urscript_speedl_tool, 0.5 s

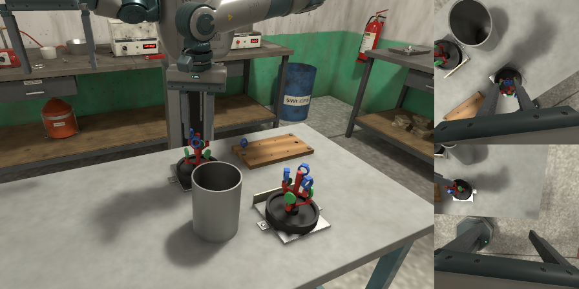R -357 183 654, 0 100 0, -95 0 -32, 128. L -40 336 624, 0 100 0, -100 0 8, 42. Base. Camera 480, 1 51 86, 100 -2 0

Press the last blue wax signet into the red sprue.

speedl(in_tool([0.000, -0.001, 0.000, 0.00, 0.00, 0.00]), a=5) # right
rq_move(0) # right
speedl(in_tool([-0.163, -0.135, 0.018, 0.00, 0.01, -0.44]), a=5) # left
rq_move(172) # left
set_base([0.000, 0.000, 0.000])
